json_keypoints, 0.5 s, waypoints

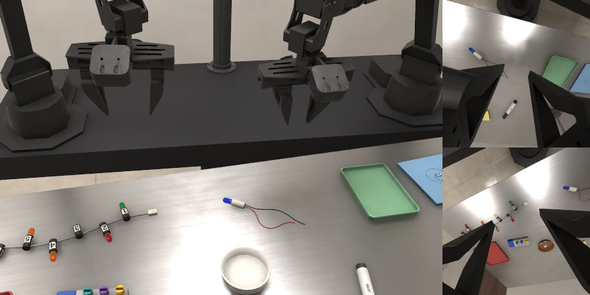R 359 -221 206, 0 -4 -100, 5 100 -4, 66. L 347 67 160, -1 1 -100, -5 100 1, 36. Camera 927 -143 559, -78 10 -61, 12 99 1
{"right": {"points": [359.4, -216.1, 325.4, 356.7, -263.6, 207.2, 361.1, -177.7, 203.9]}, "left": {"points": [348.6, 65.5, 279.8, 345.6, 95.0, 160.2, 348.5, 39.1, 159.4]}}

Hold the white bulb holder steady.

{"right": {"points": [315.9, -193.1, 273.5, 329.6, -187.7, 151.8, 353.6, -146.4, 166.6]}, "left": {"points": [386.1, 29.4, 223.3, 360.1, 41.3, 103.4, 390.3, -6.2, 105.4]}}
